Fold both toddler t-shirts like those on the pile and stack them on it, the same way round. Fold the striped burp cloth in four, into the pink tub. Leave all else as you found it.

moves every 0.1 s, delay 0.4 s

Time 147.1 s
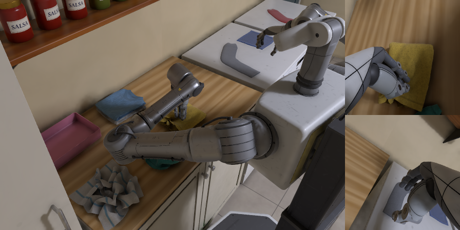C542 R611679566488599512431483570059t512513634i525588635m506589636r488589631e710661510 L509717487500593462499462407000t517459634i525444636m507442635r489444632e457682413

Li499500499m500499499
Lt500497499i499499499
Lt501496499
Li500499500
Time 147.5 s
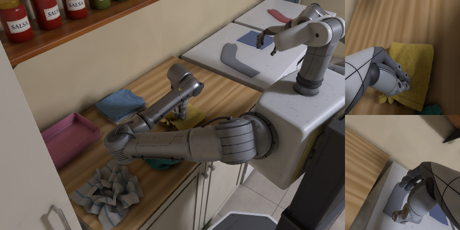C542 R611679566488599512431483570059t512513634i525588635m506589636r488589631e710661510 L509717487500593462499462407000t517457635i526447636m507447636r489449632e457682413

Li500500499
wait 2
Li500499500
Lt501496498
Li501498500
Li501499500
Lt501494498m500501500
L500498499r500499500
L500494499t500498499i500496500m500498500r500497501
L500491500t500500499i501494501m500497501
L500490500t499504500i500495499m500492500r500494500
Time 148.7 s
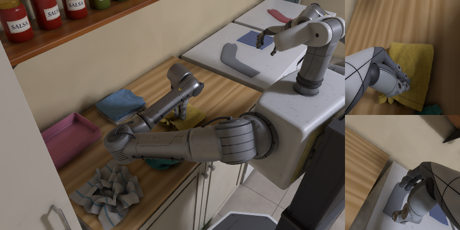C542 R611679566488599512431483570059t512513634i525588635m506589636r488589631e710661510 L509717487500593462499462407000t517458635i525448635m507446635r489445631e457682413

L499490500t500501500i501492501m500497500r500498500
L498490501t499504500i501489501m500495500r500495500
L498491501501501500500t500501500i500494500m500498500r500498500
L498492500502505500500t499504500i500495499m500495500r500495500
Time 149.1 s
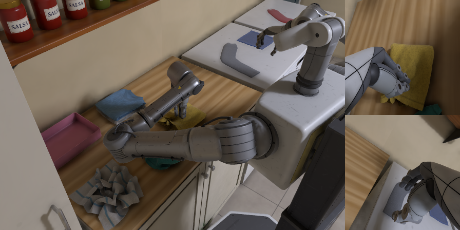C542 R611679566488599512431483570059t512513634i525588635m506589636r488589631e710661510 L509714487500593462499462407000t517459634i525446636m507444635r489442632e457681413

L496492500503508499500t500502500i500499499m500498500r500498500
L494492501503509499500t499504500i500496500m500495500r500495500
L492492502503509499500t500502500i500498500m500497500r500497500
L491492503503510499500t499505500i500495500m500495500r500495500
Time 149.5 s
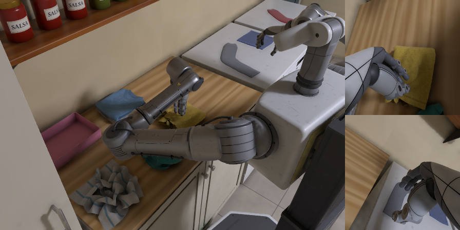C542 R611679566488599512431483570059t512513634i525588635m506589636r488589631e710661510 L508710488499593463498463407008t517462634i525437636m507438635r489438631e457679414

L489493503503510499500t500502500i500498500m500498500r500498500
L488493504503509499500t499505500i500496500m500495500r500495500
L486493504503509498500t500502500i500498500m500498500r500498500
L484493504503509498500t499505500i500495500m500495500r500495500
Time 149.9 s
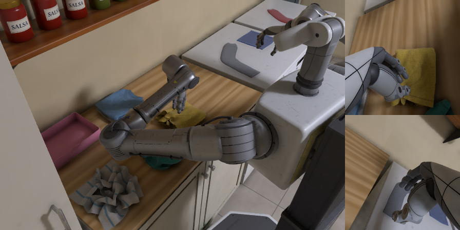C542 R611679566488599512431483570059t512513634i525588635m506589636r488589631e710661510 L505707489495594467484467407016t516465634i525433635m507433635r489433631e455677412

L482493505503509499500t500502500i500498500m500498500r500498500
L481493506503509499500t499505500i500496500m500495500r500495500
L480493506504509499500t500502500i500498500m500498500r500498500
L479494507504509499500t499505500i500495500m500496500r500496500
